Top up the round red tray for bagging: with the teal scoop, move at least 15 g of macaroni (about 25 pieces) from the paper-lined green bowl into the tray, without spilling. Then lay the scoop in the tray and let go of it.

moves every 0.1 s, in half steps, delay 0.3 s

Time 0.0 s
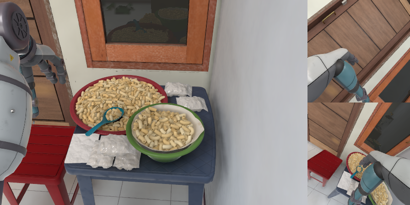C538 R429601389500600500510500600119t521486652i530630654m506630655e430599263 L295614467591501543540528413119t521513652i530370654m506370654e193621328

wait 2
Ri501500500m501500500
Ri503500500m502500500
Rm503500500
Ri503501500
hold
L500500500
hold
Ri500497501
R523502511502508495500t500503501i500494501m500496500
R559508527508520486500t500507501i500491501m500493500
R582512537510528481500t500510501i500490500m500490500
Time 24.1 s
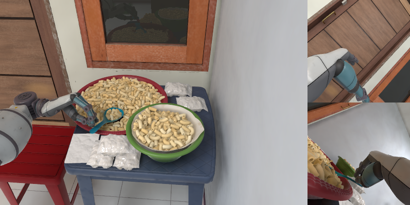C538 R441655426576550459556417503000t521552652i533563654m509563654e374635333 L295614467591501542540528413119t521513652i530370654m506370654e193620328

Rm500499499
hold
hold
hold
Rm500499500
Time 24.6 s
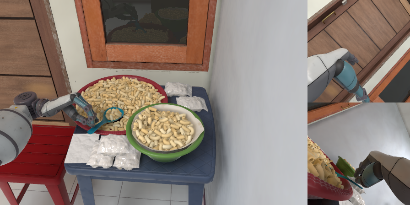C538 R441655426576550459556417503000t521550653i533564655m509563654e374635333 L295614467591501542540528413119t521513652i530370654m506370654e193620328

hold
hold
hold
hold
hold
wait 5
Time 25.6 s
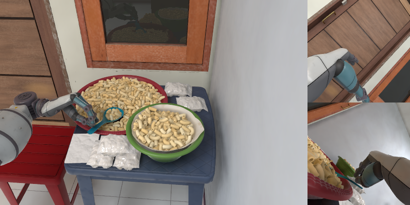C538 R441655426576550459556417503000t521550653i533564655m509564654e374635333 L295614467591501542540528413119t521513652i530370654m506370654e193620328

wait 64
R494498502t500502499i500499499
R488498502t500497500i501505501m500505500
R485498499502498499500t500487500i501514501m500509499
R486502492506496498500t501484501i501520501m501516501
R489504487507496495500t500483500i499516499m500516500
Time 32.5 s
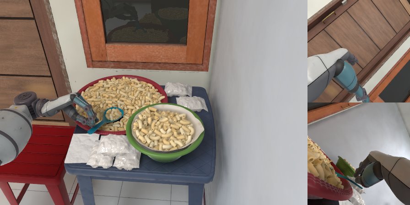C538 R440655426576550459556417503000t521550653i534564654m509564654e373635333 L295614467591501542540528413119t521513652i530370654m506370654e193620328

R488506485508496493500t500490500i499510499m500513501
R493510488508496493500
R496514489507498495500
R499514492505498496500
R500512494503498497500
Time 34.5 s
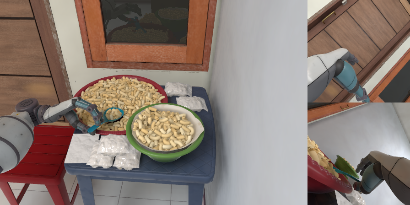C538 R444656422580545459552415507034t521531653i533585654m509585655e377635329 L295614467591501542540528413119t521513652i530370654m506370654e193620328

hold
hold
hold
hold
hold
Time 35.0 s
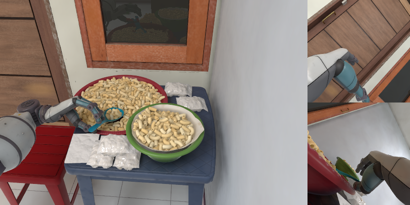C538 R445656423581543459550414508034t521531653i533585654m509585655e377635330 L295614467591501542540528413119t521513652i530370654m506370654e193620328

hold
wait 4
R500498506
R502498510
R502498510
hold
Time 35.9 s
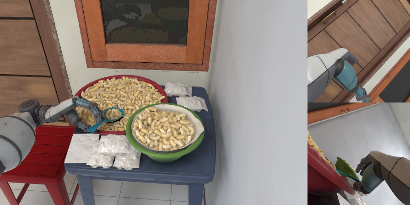C538 R445656424581543459550414508034t521531653i533585654m509585655e377635330 L295614467591501543540528413119t521513652i530370654m506370654e193620328

hold
hold
hold
hold
hold
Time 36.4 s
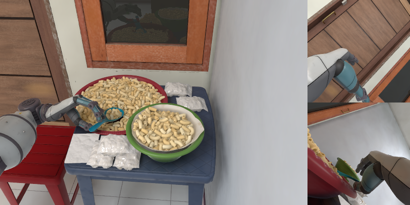C538 R445656425581543459550414508034t521531653i533585654m509585655e377635331 L295614467591501542540528413119t521513652i530370654m506370654e193620328

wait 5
Rt500503500i500497500m500496500
Rt500505500i500496500m500494500
Rt500505500i500496500
Rt500505500i500495500m500494500
Rt500504500i500495500m500494500
Rt500504500i500495500m500494500
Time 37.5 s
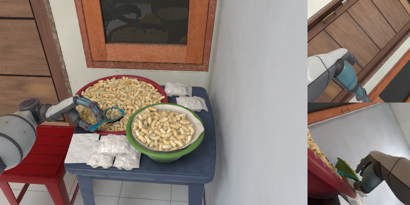C538 R445656425581543459550414508026t521535653i533581654m509580655e377635331 L295614467591501542540528413119t521513652i530370654m506370654e193620328

Rt500504500i500495500m500494500
Rt500504500i500495500m500494500
Rt500504500i500495500m500494500
Rt500504500i500495500m500494499
Rt500505500i500495500m500495499
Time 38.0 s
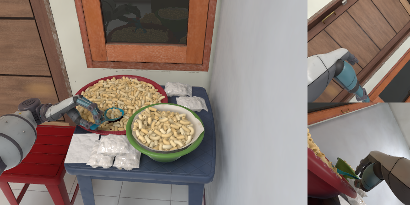C538 R445656425581543459550414508012t522540653i534574655m509571655e377635331 L295614467591501542540528413119t521513652i530370654m506370654e193620328

Rt499500500i500495500m500499500
Rt500499500i500495500
Rt501509497i499497498m499495497
Rt502520494i498494497m499491496
Rt503528490i498491495m498487493
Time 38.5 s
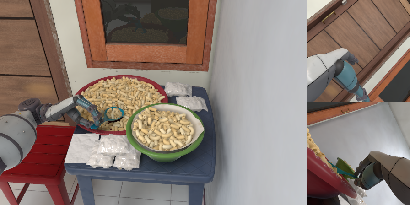C538 R445656425581543459550414508005t521542654i534567655m510567655e377635331 L295614467591501542540528413119t521513652i530370654m506370654e193620328

Rt503525491i498490496
Ri498489495m498486493
hold
hold
Rt502524491
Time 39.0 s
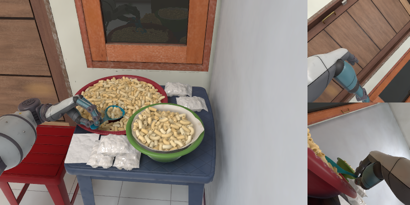C538 R445656425581543459550414508000t522546653i533566654m508566655e377635331 L295614467591501542540528413119t521513652i530370654m506370654e193620328

hold
hold
hold
hold
hold
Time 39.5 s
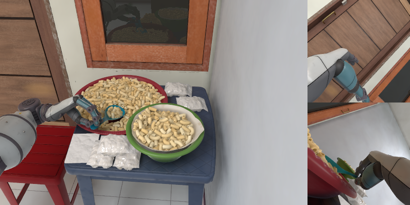C538 R445656425581543459550414508000t521546653i533566654m508566655e377635331 L295614467591501542540528413119t521513652i530370654m506370654e193620328

hold
hold
hold
hold
hold
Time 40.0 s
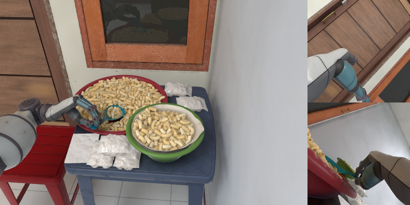C538 R445656425581543459550414508000t521546653i533566654m508566655e377635331 L295614467591501542540528413119t521513652i530370654m506370654e193620328

hold
hold
hold
hold
hold
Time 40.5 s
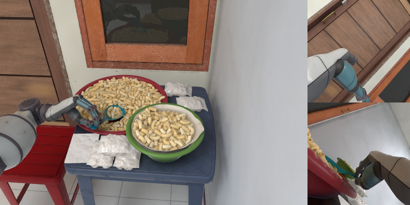C538 R445656425581543459550414508000t521546653i533566654m508566655e377635331 L295614467591501542540528413119t521513652i530370654m506370654e193620328

hold
hold
hold
hold
hold
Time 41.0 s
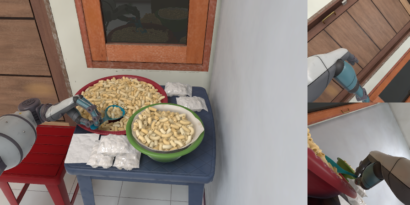C538 R445656425581543459550414508000t521546653i533566654m508566655e377635331 L295614467591501542540528413119t521513652i530370654m506370654e193620328

hold
hold
hold
Rt501524491i498490497
hold
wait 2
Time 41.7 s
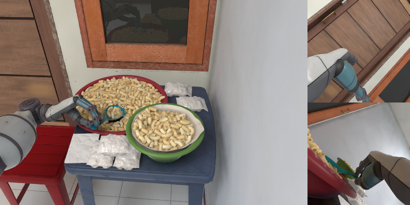C538 R445656425581543459550414508000t521546653i533566654m508566655e377635331 L295614467591501542540528413119t521513652i530370654m506370654e193620328

hold
hold
hold
hold
hold
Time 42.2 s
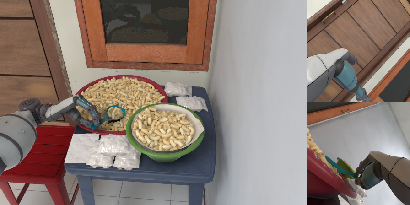C538 R445656425581543459550414508000t521545653i533566654m508566655e377635331 L295614467591501542540528413119t521513652i530370654m506370654e193620328

hold
hold
hold
hold
hold
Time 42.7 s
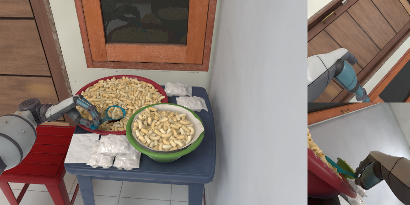C538 R445656425581543459550414508000t521545653i533566654m508566655e377635331 L295614467591501542540528413119t521513652i530370654m506370654e193620328

hold
R503462507491500504500
R506426515481500507500
R514402525474496510500
R521410528469492509500e537494501
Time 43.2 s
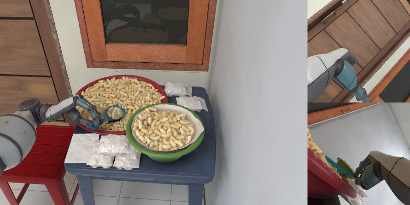C538 R445656425581543459550414508000t521545653i533566654m508566655e377635331 L295614467591501542540528413119t521513652i530370654m506370654e193621328

R535424530469482508500
R544444526474472504500
R546460521477464500500
R548466520480462499500
R546472521482460496500
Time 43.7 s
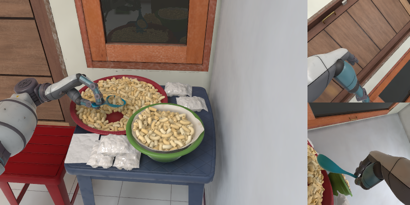C538 R451635431581539456555423532000t521545653i533566654m508566655e387633329 L295614467591501542540528413119t521513652i530370654m506370654e193621328

R544474522483460496500
R543478522483460496500
R541478525485460495500
R536480527483462494500e587458452
R530480529481462494500
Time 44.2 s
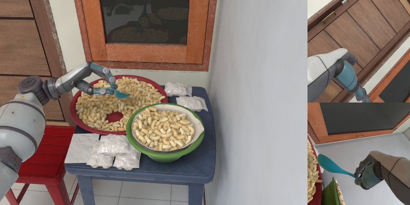C538 R461627437592532475540429558000t521545653i533566654m508566655e400630318 L295614467591501542540528413119t521513652i530370654m506370654e193621328

R525480531480464493500
R521480533480464493500
R515484533479464491500
R513484534479464491500
R506484534479464489500
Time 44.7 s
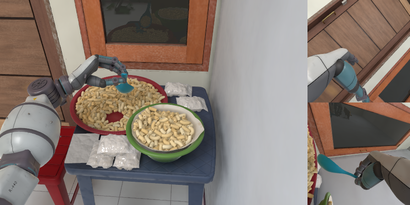C538 R471621446597524503512440579000t521545653i533566654m508566655e424618306 L295614467591501542540528413119t521513652i530370654m506370654e193621328

R503484535478466487500e579432488
R495486538477468485500
R491486538475470484500
R481486541472476483500
R476486543471482479500t500524491i498490495m500486492
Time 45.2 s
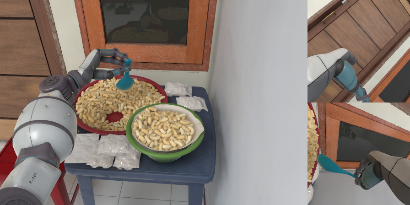C538 R472616455595516528482456588000t521545653i533566654m508566655e442603303 L295614467591501542540528413119t521513652i530370654m506370654e193621328

R470490545470490477500
R468494546467492476500
R468500546467494476500m497488494
R467504544466496477500
R467510542466496477500
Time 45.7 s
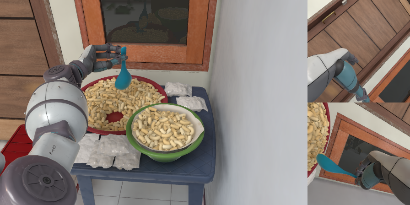C538 R467613467592508539462484591000t521545653i533566654m512565654e453592311 L295614467590501543541528413119t521513652i530370654m506370654e193621328

R467512544466496478500
R469520544466496478500
R471524541466496478500
R472528538464496479500m497487493
R474532538464498479500
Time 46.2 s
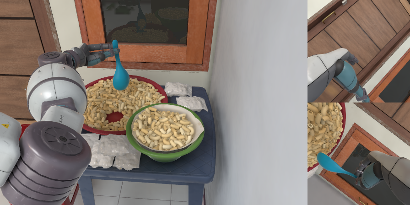C538 R458614478591500542459519589000t521545653i533566654m511566655e455589327 L295614467590501543541528413119t521513652i530370654m506370654e193621328

R475534537466498477500
R476538533466498478500
R484526521478498487500
hold
hold
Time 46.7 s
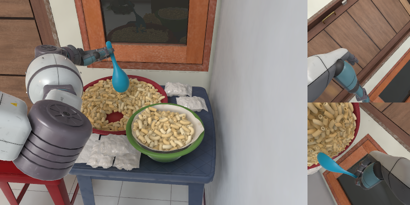C538 R451622488589494545464552577000t521545653i533566654m510566655e451590341 L295614467590501543541528413119t521513652i530370654m506370654e193621328

hold
hold
hold
R500500500
R510482488506504504500
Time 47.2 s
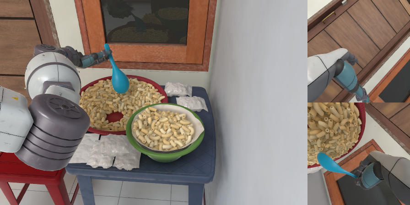C538 R449624490589494546466559573000t521545653i533566654m510566655e451590343 L295614467591501543540528413119t521513652i530370654m506370654e193621328

R530454465518508513500
R548430441527512520500
R556426428532514522500e545458427
R555430424533514520500e544454424
R556440421534514517500t501524491i498491496m497486492
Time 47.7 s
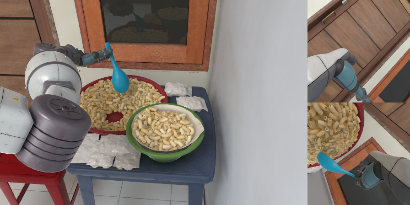C538 R453619486591496542465551579000t521545653i533566654m510566655e455587337 L295614467591501542540528413119t521513652i530370654m506370654e193621328

R556448417532512516500
R556454411532512516500
R554458411530510512500e534436419
R549468415529510510500e536422431
R545476421524508508500e532418443
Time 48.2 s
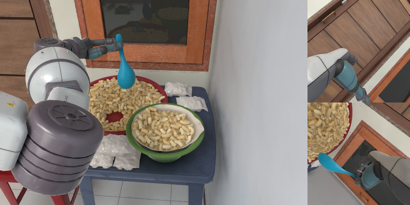C538 R468603465595502532468521592000t520546653i533566654m507565654e465574316 L295614467591501542540528413119t521513652i530370654m506370654e193620329

R540486431520508507500e525426454
R537490439517506504500
R535494444517506504500
R531496446514504503500e506462459
R530500448512502504500e491500441
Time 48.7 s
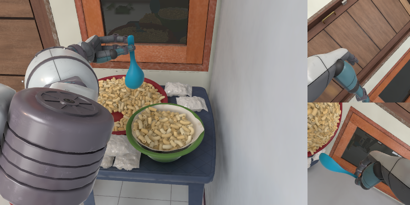C538 R480597445596505526474498596000t520546653i533566654m507565654e472554302 L295614467591501542540528413119t521513652i530370654m506370654e193620328

R532500449510502505500e474536420
R535502446510502505500
R543500437511502502500
R553508425511500502500e462522403
R566512413510498505500e454518394
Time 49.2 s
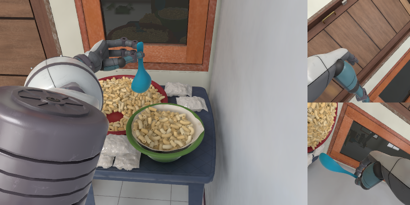C538 R487596432597506525476487596000t520546653i533566654m507565654e471552291 L295614467591501542540528413119t521513652i530370654m506370654e193621328

R573512411510496505500e451510392
R577514409508494504500e449508404
R580516410507494502500e447510411
R582520411506494504500e447512422
R581524414506494504500e449516434
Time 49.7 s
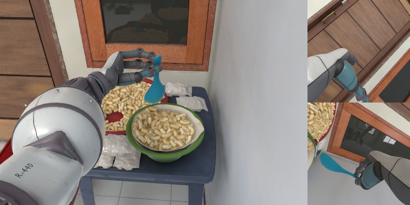C538 R503598411596508527475476594000t520546653i533566654m507565654e458557262 L295614467591501542540528413119t521513652i530370654m506370654e193620328

R574532419508494505500e457514448
R566546426514496508500e472514470
R547554448516498509500
R524560478514498508500
R504560499514500508500
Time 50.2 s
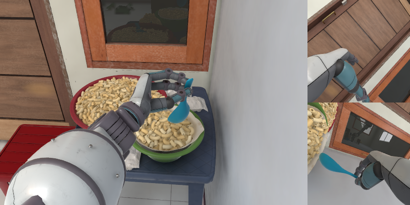C538 R522604389594510534471470591000t520546653i533566654m507565654e447560247 L295614467591501542540528413119t521513652i530370654m506370654e193621328

R498560507515500507500
R498558505519502510500
R501556504522504513500
R501556502524506519500i498489496m501485492
R501554502528506524500
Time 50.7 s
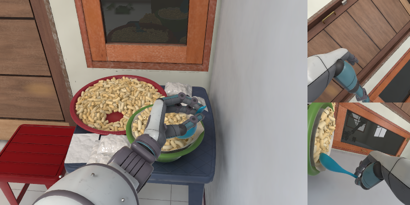C538 R526619385592511536472456585000t520545653i533566654m507565654e447567251 L295614467591501542540528413119t521513652i530370654m506370654e193621328

R501548504529506526500m500487493
R500542506530508527500m496490495
R501534504530508527500
R504532499530506527500
R511520496529500526500m499488493
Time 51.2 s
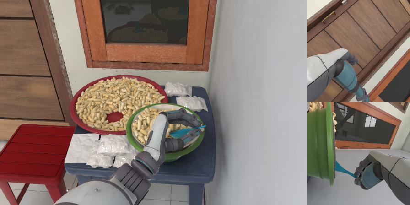C538 R526631386592518536483435574000t521545653i534566654m512564654e444578256 L295614467590501543541528413119t521513652i530370654m506370654e193621328

R519508495528494524500
R526494495527488520500
R528490494529488519500
R523492493530488517500e528478517
R521492494535490515500e524488525
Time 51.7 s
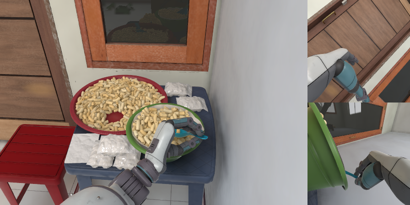C538 R528638386586529542502415553000t520545653i534565654m510565654e442584260 L295614467591501543540528413119t521513652i530370654m506370654e193621328

R518492496536490510500
R514492497538492509500
R507494497527496505500
R504496499516498503500
R500500500504500500500
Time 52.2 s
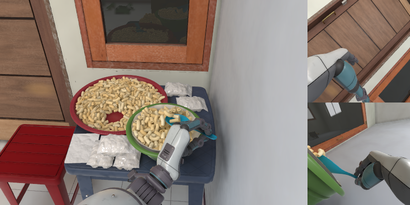C538 R533636386577524559509404528000t520545653i534565654m510565654e446583265 L295614467591501542540528413119t521513652i530370654m506370654e193621328

Rt503525491i497491496m497488494
hold
hold
Rm499487493
hold
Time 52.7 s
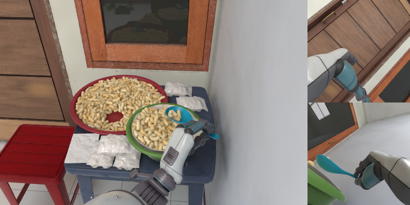C538 R533635386576520562510402518000t520545653i533565654m509565654e445585267 L295614467591501543540528413119t521513652i530370654m506370654e193621328

hold
hold
hold
hold
hold
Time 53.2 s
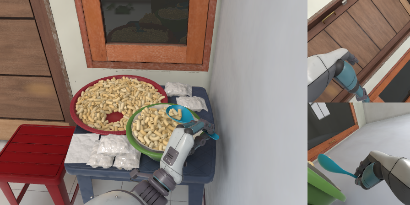C538 R533635386576520562510402519000t520545653i532566654m510565654e445585267 L295614467591501542540528413119t521513652i530370654m506370654e193621328

hold
hold
hold
hold
hold
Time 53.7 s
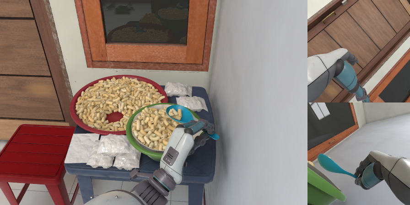C538 R533635386576520562510402519000t520545653i532566654m510565654e445585267 L295614467591501542540528413119t521513652i530370654m506370654e193621328

hold
hold
hold
Rt504525490i499491496
hold
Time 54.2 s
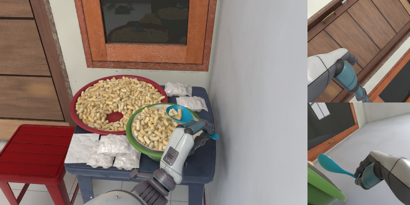C538 R533635386576520562510402519000t520545653i532566654m510565654e445585267 L295614467591501542540528413119t521513652i530370654m506370654e193621328

hold
hold
hold
hold
hold
